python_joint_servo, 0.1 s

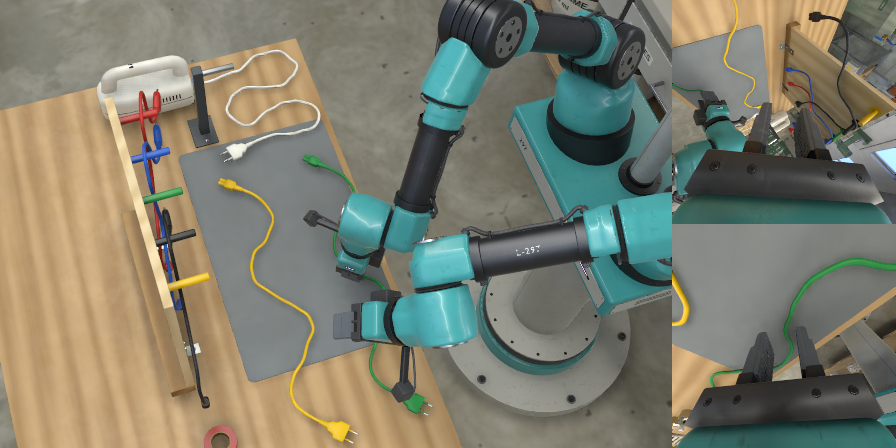R joints -27 53 102 -30 38 -89, 606 28 45, 1 0 -100, -62 -78 -1, 30. L joints -7 24 92 4 30 -106, 707 238 327, 55 -38 -74, 77 -10 63, 30. Camera 957 691 1676, -19 -41 -89, -95 31 5
right.servo_j([-0.475, 0.927, 1.776, -0.522, 0.660, -1.546])
right.gripper.move(0.030)
left.servo_j([-0.114, 0.424, 1.601, 0.073, 0.522, -1.858])
left.gripper.move(0.030)

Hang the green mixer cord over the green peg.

right.servo_j([-0.480, 0.967, 1.765, -0.528, 0.646, -1.537])
left.servo_j([-0.039, 0.394, 1.618, 0.179, 0.615, -2.094])
